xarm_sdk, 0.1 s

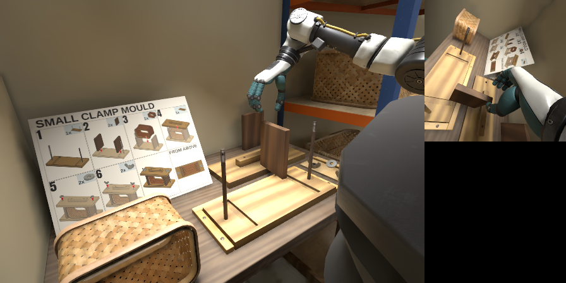R 469 -376 226, 0 5 -100, 49 87 4, 46, tips 15 16 124, 21 78 125, 4 78 125, -12 78 122, -28 80 109. Base. Camera 120 212 379, 67 -65 -36, -71 -70 -6
arm.set_servo_cartesian([469.4, -376.3, 226.1, 177.6, -1.4, 150.4])
arm.set_gripper_position(412)
arm.move_thumb(15.0, 16.1, 124.4)
arm.move_index(21.1, 77.6, 125.0)
arm.move_middle(4.4, 77.6, 124.9)
arm.move_ring(-12.4, 78.4, 121.5)
arm.move_little(-27.9, 80.1, 109.4)
base.move(0.0, 0.0, 0.0)

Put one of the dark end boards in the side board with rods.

arm.set_servo_cartesian([469.7, -378.5, 219.6, 179.7, -0.3, 158.1])
arm.set_gripper_position(415)
arm.move_thumb(15.1, 16.0, 124.4)
arm.move_index(21.0, 77.7, 124.8)
arm.move_middle(4.4, 77.7, 124.9)
arm.move_ring(-12.5, 78.2, 121.5)
arm.move_little(-27.8, 80.0, 109.4)
